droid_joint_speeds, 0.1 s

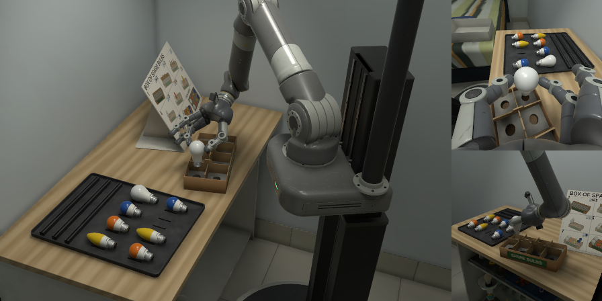R joints 71 54 -6 102 19 97 -102, 337 -323 159, 53 70 -48, 79 -61 -1, 47, tips 0 -37 176, 30 95 176, 0 33 178, -30 95 176. Torso joints 809. Base. Camera 455 1196 1160, -11 -82 -56, -99 12 3

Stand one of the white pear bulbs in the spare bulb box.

[0.02, 0.26, 0.02, -0.11, 0.08, -0.13, -0.05, 0.79, 0.000, 0.000, 0.000, 0.000, 0.000, 0.000, 0.000, 0.000, 0.000, 0.000, 0.000, 0.000, 0.000, 0.000, 0.000, 0.00]
